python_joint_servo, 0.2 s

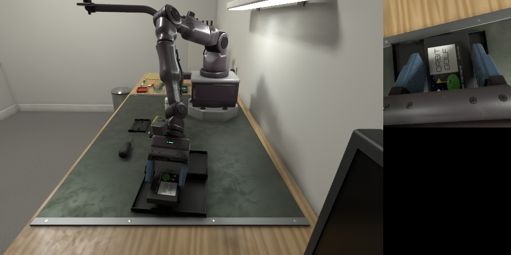R joints 42 70 32 87 16 -20 124, 563 -169 798, 75 -12 -65, -9 -99 7, 68. Camera 970 -116 1147, -89 2 -45, 1 100 1
arm.servo_j([0.725, 1.223, 0.559, 1.515, 0.282, -0.344, 2.158])
arm.gripper.move(0.068)

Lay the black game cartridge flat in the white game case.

arm.servo_j([0.687, 1.215, 0.516, 1.511, 0.320, -0.350, 2.143])
arm.gripper.move(0.058)
